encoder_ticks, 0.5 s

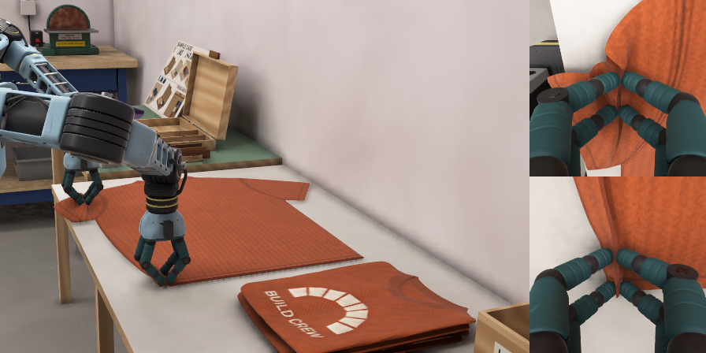R joints 99 60 -123 121 81 -67 61, 385 -232 15, 0 0 -100, 100 0 0, 0, tips 19 -11 129, 19 6 127, -19 8 128, -19 -8 128. L joints -50 108 21 134 -104 60 59, 320 286 15, 0 0 -100, 100 0 0, 0, tips 19 10 129, 19 -6 127, -19 -8 128, -19 8 128. Torso joints 665. Base. Camera 44 -1505 599, 38 88 -28, 92 -39 3
3173,2731,652,3423,2965,1290,2748,0,19,-11,129,19,6,127,-19,8,128,-19,-8,128,1476,3273,2287,3575,864,2735,2716,0,19,10,129,19,-6,127,-19,-8,128,-19,8,128,665,0,0,2048

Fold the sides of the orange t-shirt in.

3178,2733,656,3424,2972,1284,2744,0,19,9,119,19,-20,110,-19,-21,109,-19,19,110,1486,3270,2288,3576,873,2742,2711,0,19,-9,119,19,20,110,-19,20,110,-19,-20,110,665,0,0,2048
